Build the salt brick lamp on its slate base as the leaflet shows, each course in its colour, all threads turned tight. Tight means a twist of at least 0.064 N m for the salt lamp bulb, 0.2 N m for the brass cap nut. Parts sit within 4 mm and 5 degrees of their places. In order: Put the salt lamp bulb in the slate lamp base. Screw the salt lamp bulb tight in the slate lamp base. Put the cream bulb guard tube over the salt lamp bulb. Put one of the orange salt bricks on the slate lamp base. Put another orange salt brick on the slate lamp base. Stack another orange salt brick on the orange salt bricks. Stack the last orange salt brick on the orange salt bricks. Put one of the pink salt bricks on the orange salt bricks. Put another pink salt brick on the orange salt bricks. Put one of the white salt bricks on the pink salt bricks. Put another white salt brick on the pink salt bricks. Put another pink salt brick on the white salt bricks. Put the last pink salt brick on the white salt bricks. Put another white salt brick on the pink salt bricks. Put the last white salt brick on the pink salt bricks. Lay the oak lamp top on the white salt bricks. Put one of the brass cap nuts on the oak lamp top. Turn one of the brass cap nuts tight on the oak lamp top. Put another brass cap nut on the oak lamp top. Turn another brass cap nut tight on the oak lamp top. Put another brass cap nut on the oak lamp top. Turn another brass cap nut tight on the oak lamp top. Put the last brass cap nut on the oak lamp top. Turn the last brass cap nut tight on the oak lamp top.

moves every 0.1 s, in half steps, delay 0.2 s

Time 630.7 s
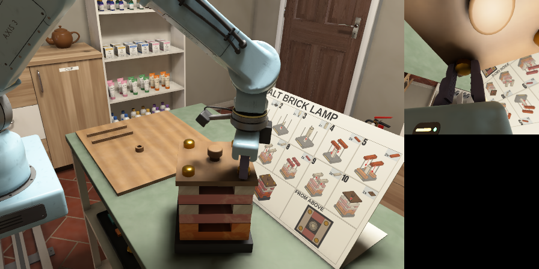C527 R525590382500600500530500596024e455494378

R505500489500612502500e508502529
R504500487500614500500e506504531
R502500488500614500500e504504532
R498500488500614502500e504504532
R496500488500612502500e504502532
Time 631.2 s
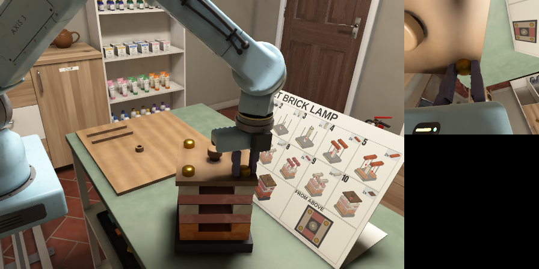C527 R527590379501600500600499508024e457495388

R494500489500610502500e504502532
R492500489500612502500e503502534
R491500491500614502500e503504534
R491500493500614502500
R489500495500614500500
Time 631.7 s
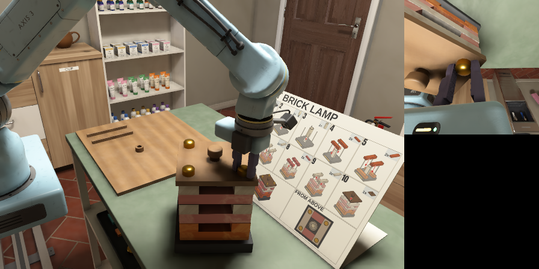C527 R526590376500600500564500423024e458496395

R492498497500588500500
R497498496500540500500
hold
hold
R503498493498488500510
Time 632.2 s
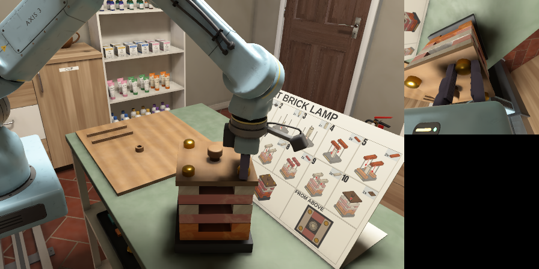C527 R523590376500600501486501401024e458497404

R505498491498472500509
R507500495500436500500
R512502502502402500500
R515500504500388500500e500496456
R513500508500386498500
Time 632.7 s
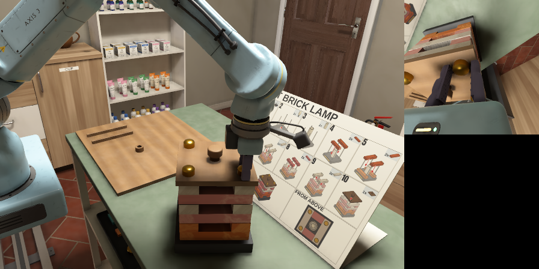C527 R524590375500600500510500400033e459497401

R510500513500386500500
R508500515500386500500
R506500515500386500500
R502498514500388500500
R498500516500388500500
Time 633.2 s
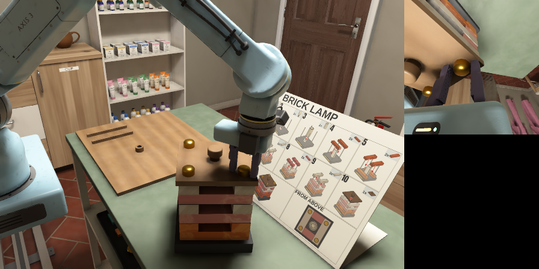C527 R527590378500600500596500472033e458496389

R494500515500388500500e493496465
R490500514500386500500
R489500510500388500500
R487502510500386500500
R487500506500388500500
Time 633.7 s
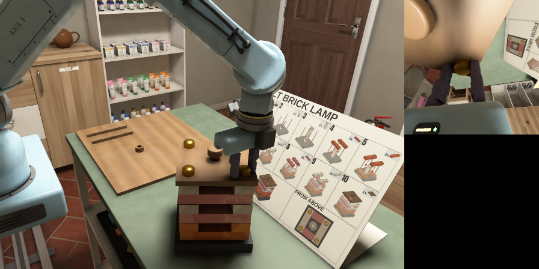C527 R526590381500600500577500563033e456495382

R484500502500388500500
R484500500500388500500
R485500496500386500500e488502459
R485500494500388500500e490506455
R488500490500390500500
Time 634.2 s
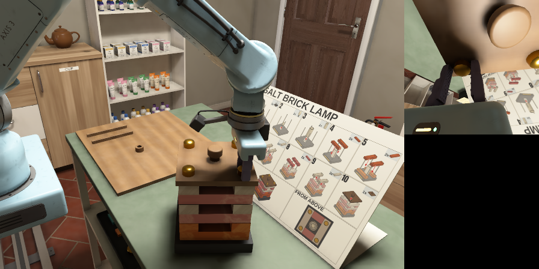C527 R523590382500600500480500598033e454494374

R490500487500392500500
R494502487500396502500
R496500486500396502500
R500500488502398500500
R502500486502396500500
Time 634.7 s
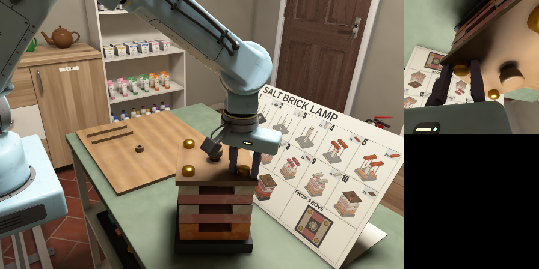C527 R520590380500600500405500531033e451496363

R506500485500398500500e501518464
R507500489500402500500e503524461
R507502491500412500500e503524465
R505502495500452500500
R502500500
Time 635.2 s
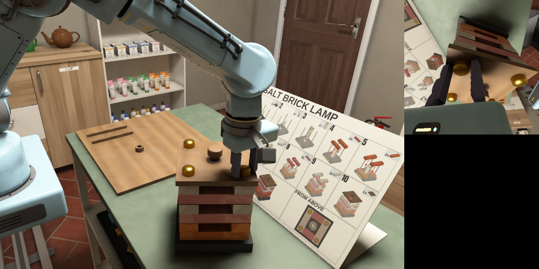C527 R520589376500600500421500439033e451500354

hold
hold
R501498504500514500467
R501498508500532500500
R499500508500560500500
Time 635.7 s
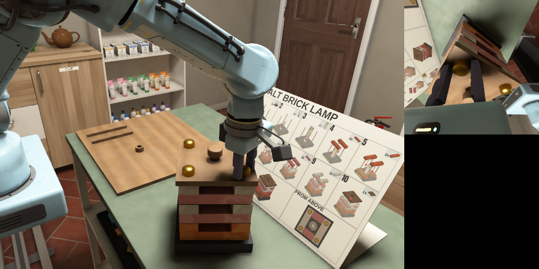C527 R521590375500600500435500424033e451502351

R495500507500586500500
R495500507500600500500
R497500508500602500500e499486524
R499500508500604500500e500488526
R499500508498604500500e502488530
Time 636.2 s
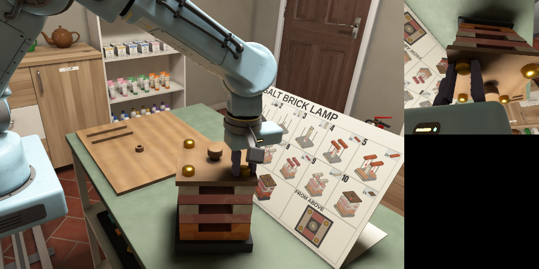C527 R521590378500600500403500476024e451499357

R501500508498604500500
R503500506498604500500
R505500505498604500500
R507500503500604500500
R507500503500606500500
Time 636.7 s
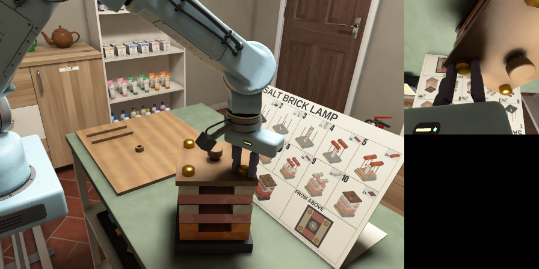C527 R522590381500600500426500568024e452496365

R508500501498606500500
R508500499498606502500e508500529
R508500497500600502500
R504500497500564500500
R500498498500524500500
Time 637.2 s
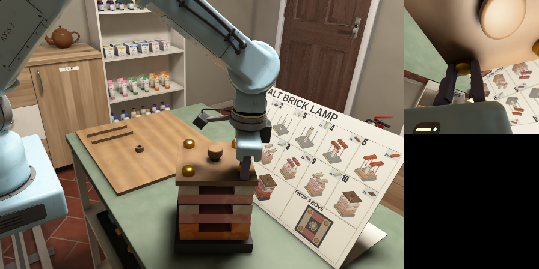C527 R524590382500600500517500599024e454495374

hold
hold
R498498498500514502500
R499498496500526500500
R499498494500532500500
